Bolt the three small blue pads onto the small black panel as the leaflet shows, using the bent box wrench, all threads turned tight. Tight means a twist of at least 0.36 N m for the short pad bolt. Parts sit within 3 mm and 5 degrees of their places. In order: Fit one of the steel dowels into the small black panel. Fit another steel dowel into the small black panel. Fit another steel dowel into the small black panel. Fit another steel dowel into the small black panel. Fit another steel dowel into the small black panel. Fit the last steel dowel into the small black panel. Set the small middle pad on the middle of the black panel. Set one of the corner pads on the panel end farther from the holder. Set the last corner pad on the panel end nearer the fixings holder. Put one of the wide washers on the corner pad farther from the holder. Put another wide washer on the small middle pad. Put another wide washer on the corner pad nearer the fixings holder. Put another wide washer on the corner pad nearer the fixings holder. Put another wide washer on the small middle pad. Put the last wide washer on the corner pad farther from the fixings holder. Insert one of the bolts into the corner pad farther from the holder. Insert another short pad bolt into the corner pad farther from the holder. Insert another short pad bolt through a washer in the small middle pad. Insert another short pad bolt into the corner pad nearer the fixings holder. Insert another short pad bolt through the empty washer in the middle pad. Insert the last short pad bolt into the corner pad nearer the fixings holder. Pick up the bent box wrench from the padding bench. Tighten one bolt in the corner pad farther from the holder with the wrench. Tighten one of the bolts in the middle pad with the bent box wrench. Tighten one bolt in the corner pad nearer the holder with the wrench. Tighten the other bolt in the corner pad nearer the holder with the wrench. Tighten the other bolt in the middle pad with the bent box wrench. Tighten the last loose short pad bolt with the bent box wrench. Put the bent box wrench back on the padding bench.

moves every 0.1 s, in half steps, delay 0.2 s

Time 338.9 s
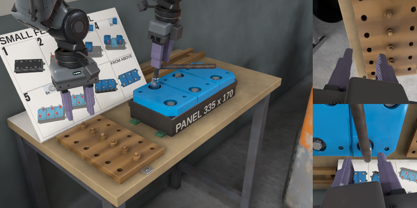C529 R502595477486599509449501414040e584523519 L454603423500600500589500546040e465499354

hold
R500500500
hold
hold
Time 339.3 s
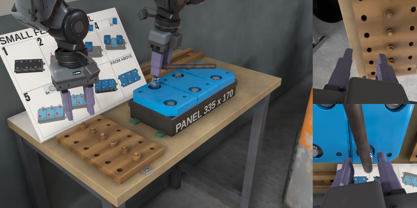C529 R502598477486599509449501414026e583523519 L454603423500600500589500546040e465499354

hold
hold
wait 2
R491498503492528491500
R484498504485554481500
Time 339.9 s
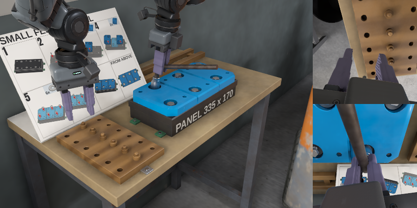C529 R502598476486599509449500414013e583523519 L454603423500600500589500546040e466499354

R486498502486564483500
R489498502489564491500
R493498501493564498500
R494498500497560500500
